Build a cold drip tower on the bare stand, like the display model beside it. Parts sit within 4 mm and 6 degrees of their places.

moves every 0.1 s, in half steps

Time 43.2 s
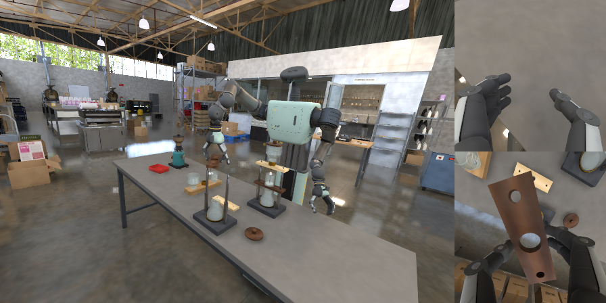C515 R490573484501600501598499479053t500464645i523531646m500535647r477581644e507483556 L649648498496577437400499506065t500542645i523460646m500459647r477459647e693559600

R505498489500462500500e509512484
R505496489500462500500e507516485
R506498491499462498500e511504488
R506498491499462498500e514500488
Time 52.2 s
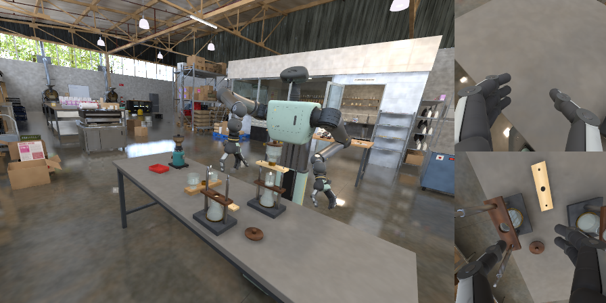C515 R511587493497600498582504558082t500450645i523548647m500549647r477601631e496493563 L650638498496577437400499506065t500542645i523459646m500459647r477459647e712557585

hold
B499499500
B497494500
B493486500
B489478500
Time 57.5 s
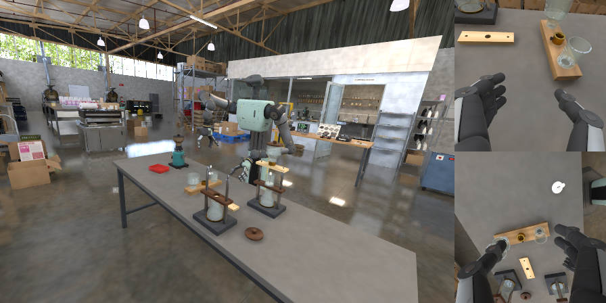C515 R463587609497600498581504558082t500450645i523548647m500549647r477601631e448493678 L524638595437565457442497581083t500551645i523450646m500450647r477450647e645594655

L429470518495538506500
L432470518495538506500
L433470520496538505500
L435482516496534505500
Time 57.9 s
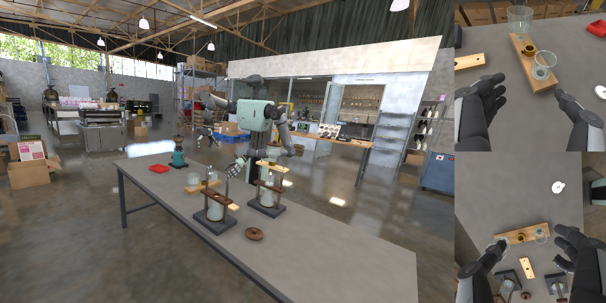C515 R463587609497600498581504558082t500450645i523548647m500549647r477601631e448493678 L509632598425561474466499594083t500551645i523450646m500450647r477450647e639596642

L439494511496526505500
L453508506500516503500
L468516503501508502500
L484512501
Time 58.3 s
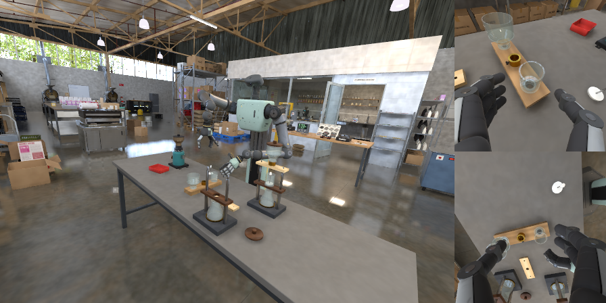C515 R463587609497600498581504558082t500450645i523548647m500549647r477601631e448493679 L498634599421559484480500598083t500551645i523450646m500450647r477450647e631598635

hold
hold
L491504501498500501500t500498500i500503500m500501500r500501500
L479514498t500495500i500506500m500505500r500505500
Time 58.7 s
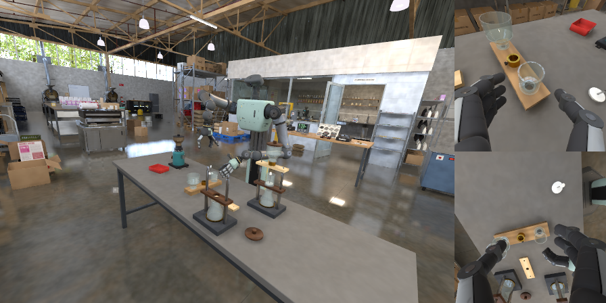C515 R463587609497600498581504558082t500450645i523548647m500549647r477601631e448493679 L497635599420558484480500598083t500551645i523451646m500450647r477450647e629599635

L469520495
L465524492500498500500m500505500r500505500
L467522494
L473518497t500497500i500503500m500504500r500504500e470504492
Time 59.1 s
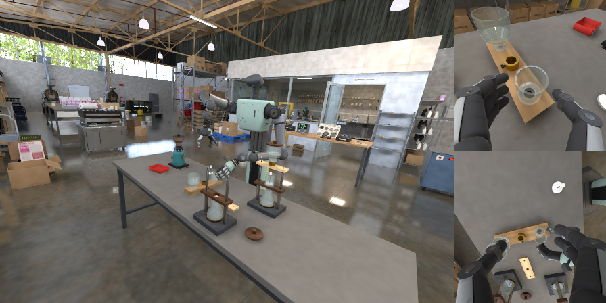C515 R463587609497600498581504558082t500450645i523548647m500549647r477601631e448493679 L489640598420558483479500598074t500547645i523456646m500455647r477455647e622601635

L476514497t500494500i500506500m500506500r500506500e476502490
L482512495t500491500i500509500m500509500r500509500
L490508500t500490500i500511500m500511500r500511500
L498502501498500501500t500489500i500510500m500510500r500506500
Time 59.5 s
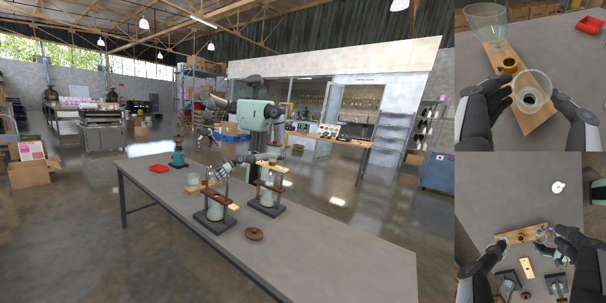C515 R463587609497600498581504558082t500450645i523548647m500549647r477601631e448493679 L485643597420558483479500598058t500540645i523464646m500464647r477464647e618601633

Lt500495500i500505500m500505500r500505500
Lt500499500i500499500m500501500r500501500
L501498502t500490498i500503500m500506499r500506499
Lt500480495i500509498m500512497r500510498
Lt500473492i500513497m500515496r500514497
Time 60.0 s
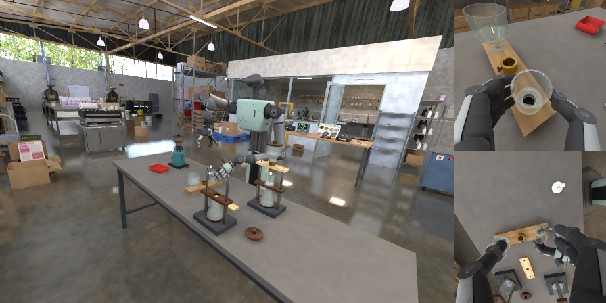C515 R463587609497600498581504558082t500450645i523548647m500549647r477601631e448493679 L485643597420558483479500598052t500536645i523469646m500466647r477467647e618601634

Lm500515497
Lt500473493i500512498m500517497r500515497
Lt500474493
L501496502t500475493
L501482502
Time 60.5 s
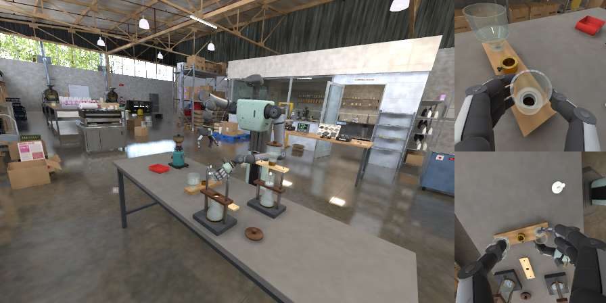C515 R463587609497600498581504558082t500450645i523548647m500549647r477601631e448493679 L485643597420558483479500598051t500535644i523470646m500466647r477468646e618601634

L501464502
L500448500
L500440497501498502500
L503450476501492502500
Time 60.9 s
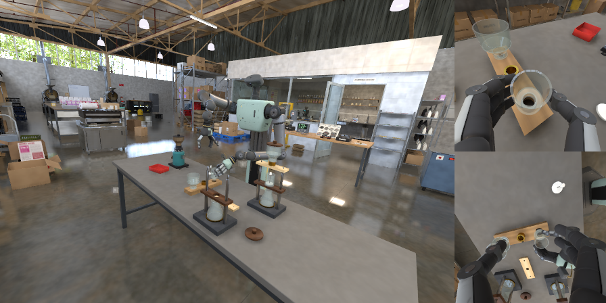C515 R463587609497600498581504558082t500450645i523548647m500549647r477601631e448493679 L485633596420557482479500598051t500535644i523470646m500466647r477468646e618601633

L507468454500484500500t500476494i500511498m500516497r500514497
L507478427500476500500
L508482407500468500500e479498483
L510484395500464500500
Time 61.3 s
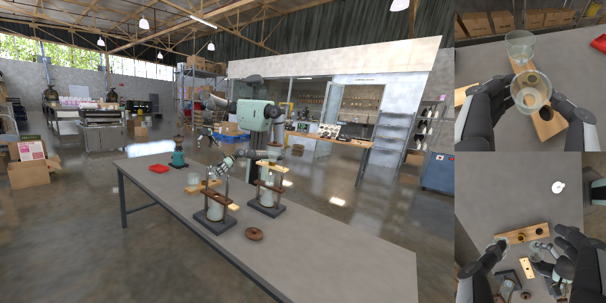C515 R463587609497600498581504558082t500450645i523548647m500549647r477601631e448493679 L487628581424557469462499593051t500535644i523470646m500466647r477468646e616601631

L512484394500464500500
L513480396498466501500
L516476396497468500500e467494470
L520470396500470500500e469490463
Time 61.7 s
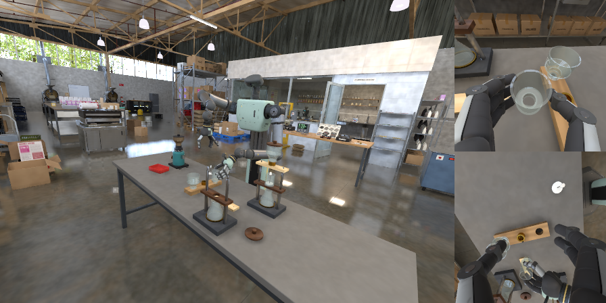C515 R463587609497600498581504558082t500450645i523548647m500549647r477601631e448493679 L489625560433557453442500582051t500535644i523470646m500466647r477468646e609600626

L524468398500474500500
L526464401500478500500
L527460403498480501500
L530456406498482501500
